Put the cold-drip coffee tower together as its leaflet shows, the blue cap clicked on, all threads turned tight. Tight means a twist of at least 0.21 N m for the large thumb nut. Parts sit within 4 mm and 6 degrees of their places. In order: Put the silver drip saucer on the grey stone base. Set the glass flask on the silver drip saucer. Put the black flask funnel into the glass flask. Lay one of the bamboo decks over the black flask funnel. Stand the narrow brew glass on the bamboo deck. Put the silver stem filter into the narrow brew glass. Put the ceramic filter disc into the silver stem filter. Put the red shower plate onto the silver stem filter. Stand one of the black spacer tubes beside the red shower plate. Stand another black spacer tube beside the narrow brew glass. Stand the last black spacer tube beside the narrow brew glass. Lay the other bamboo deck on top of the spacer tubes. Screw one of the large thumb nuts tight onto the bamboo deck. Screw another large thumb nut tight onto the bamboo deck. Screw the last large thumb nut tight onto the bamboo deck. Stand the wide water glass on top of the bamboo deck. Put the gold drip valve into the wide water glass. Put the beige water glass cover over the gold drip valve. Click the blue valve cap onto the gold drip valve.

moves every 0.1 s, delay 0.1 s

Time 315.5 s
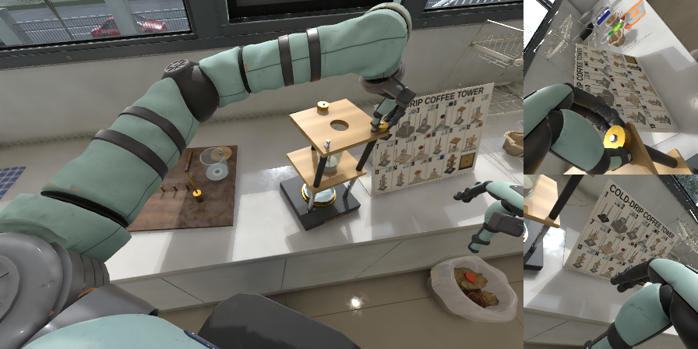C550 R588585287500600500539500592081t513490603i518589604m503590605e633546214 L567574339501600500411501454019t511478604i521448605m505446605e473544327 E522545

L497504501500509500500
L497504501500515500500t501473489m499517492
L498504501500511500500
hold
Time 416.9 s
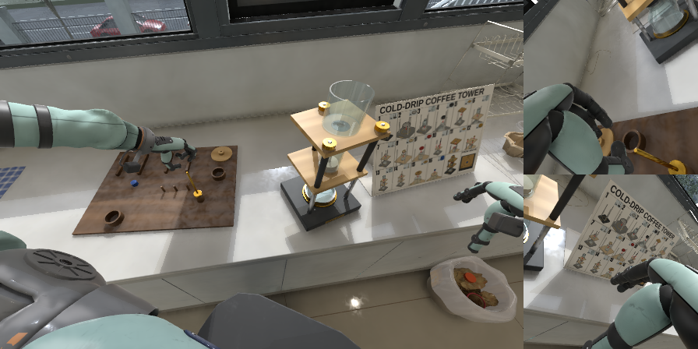C551 R589585287500600500539500592081t513490603i518589604m503590605e634546213 L446607347506600504421507439011t514477590i514444592m505463562e387524284 E522545

hold
hold
hold
L499498499500501500500
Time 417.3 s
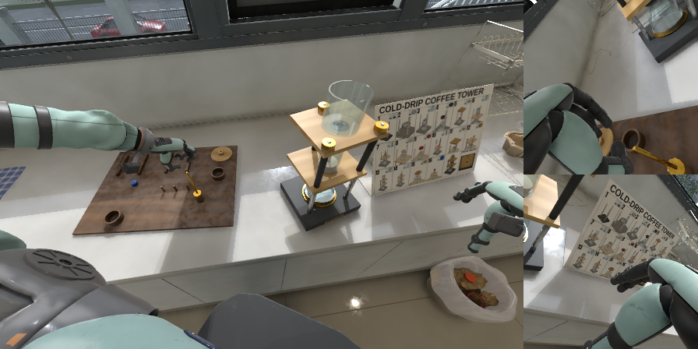C550 R589586288500600500539500592081t513490603i518589604m503590605e634546213 L445607347506600504421507439011t514477590i514444592m505463562e386524284 E522545

L499501499
L500507499500499500500
L499512499
L499514500500500501500
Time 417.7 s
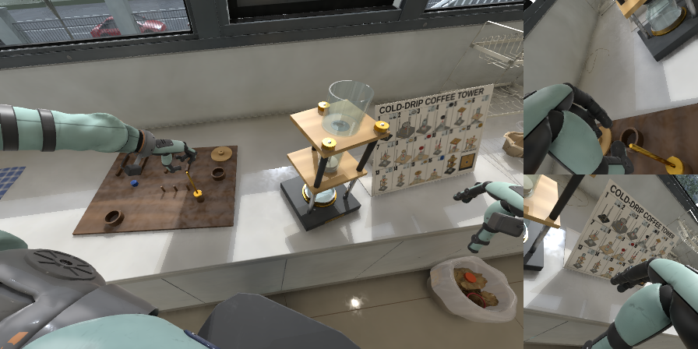C550 R589586287500600500539500592081t513490603i518589604m503590605e634546213 L445610347506600504421507439011t514477590i514444592m505463562e386525285 E522545

L499514500
L500512499
L500510498
L500508498
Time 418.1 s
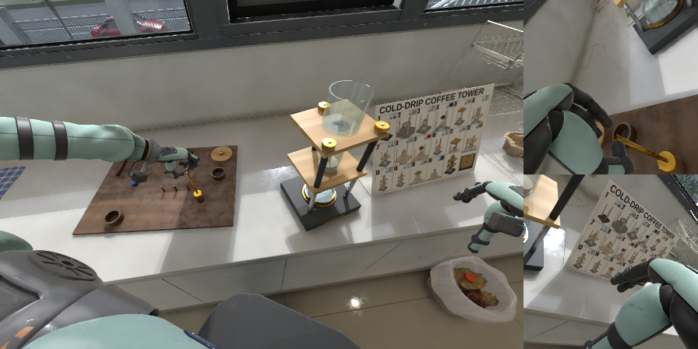C551 R589586287500600500539500592081t513490603i518589604m503590605e634546213 L445616347505600503421506439011t514477590i514444592m505463562e385531287 E522545

L500505499
hold
hold
hold
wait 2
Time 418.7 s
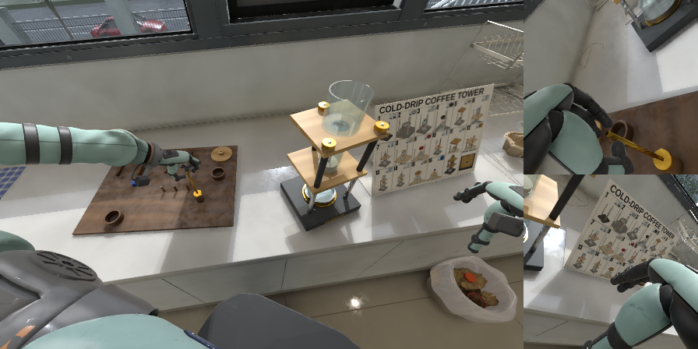C550 R589586287500600500539500592081t513490603i518589604m503590605e634546213 L445618347505600504421506439011t514477590i514444592m505463562e384534288 E522545

hold
L501498499
hold
hold
hold
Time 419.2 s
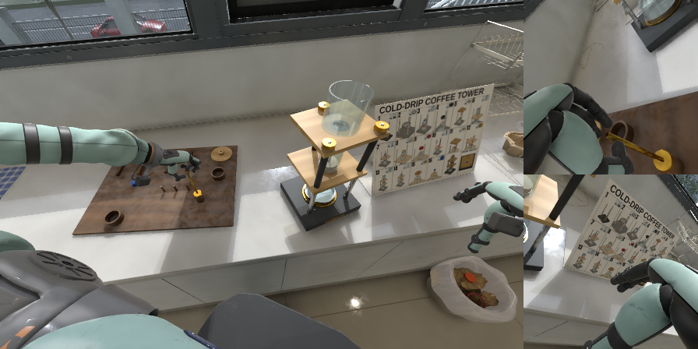C550 R589586287500600500539500592081t513490603i518589604m503590605e634546213 L445618347505600504421506439011t514477590i514444592m505463562e384534288 E522545

L499498499
hold
L499499499
hold
hold
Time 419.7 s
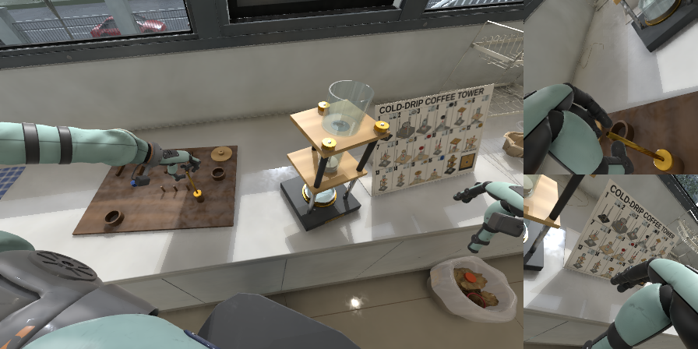C550 R589586287500600500539500592081t513490603i518589604m503590605e634546213 L445618347505600504421506439011t514477590i514444592m505463562e384534288 E522545

hold
Lt500495500i500505500
hold
Li500505500
Li501505500
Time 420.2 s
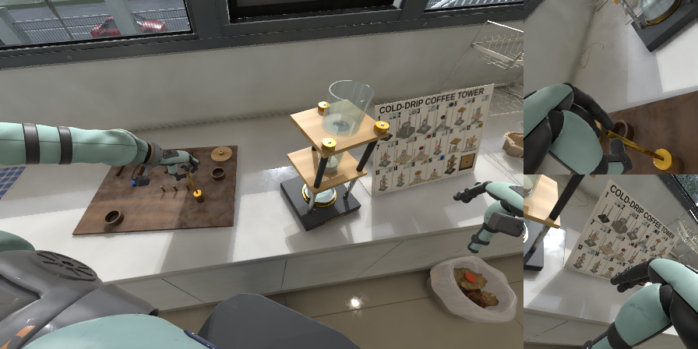C550 R589586287500600500539500592081t513490603i518589604m503590605e634546213 L445618347505600504421506439005t514473590i515448592m505463562e384534288 E522545

Li501505500
Lt500499500i501505500
Lt500498500i500505499
Lt500497500i500505499
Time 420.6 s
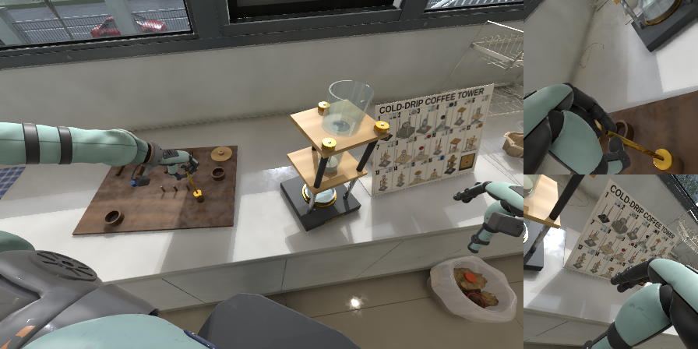C550 R589586287500600500539500592081t513490603i518589604m503590605e634546213 L445618347505600504421506439000t514472590i516453592m505463562e384534288 E522545

L500498499t500499500
Lt500499499i500502499
Lt501496497i501503497m500500498
Lt501494496i501505496m500500497
Lt501494497
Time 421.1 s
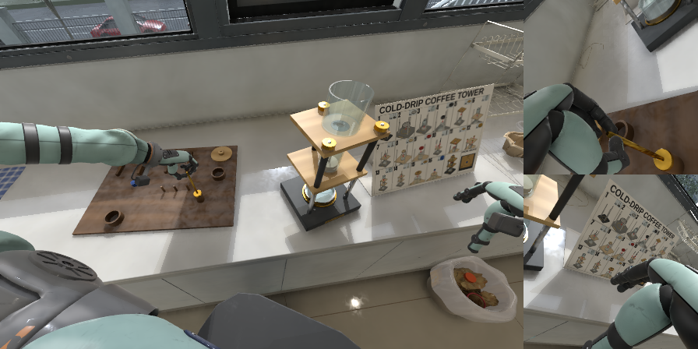C550 R589586287500600500539500592081t513490603i518589604m503590605e634546213 L445618347505600504421506439000t514471590i516456592m505463562e384534288 E522545

Lt501494498i501505498m500500497
Lm500500497
hold
Li501506497m500500497
